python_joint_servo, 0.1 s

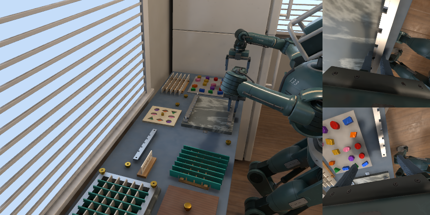R joints 96 84 -81 109 -85 104 -63, 373 -429 156, 0 -1 -100, -100 2 0, 110. L joints 102 -8 -104 90 99 -75 6, 354 -122 54, 5 0 -100, -100 -1 -5, 22. Torso joints 286. Base. Camera 298 1168 799, 29 -81 -51, -95 -32 -1
right.servo_j([1.669, 1.465, -1.406, 1.901, -1.481, 1.819, -1.107])
right.gripper.move(0.110)
left.servo_j([1.773, -0.135, -1.817, 1.573, 1.731, -1.310, 0.103])
left.gripper.move(0.022)
torso.move(0.286)
base.move(0.000, 0.000, 0.000)

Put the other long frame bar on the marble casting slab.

right.servo_j([1.670, 1.465, -1.406, 1.902, -1.481, 1.819, -1.107])
left.servo_j([1.764, -0.136, -1.823, 1.571, 1.728, -1.306, 0.103])
left.gripper.move(0.010)
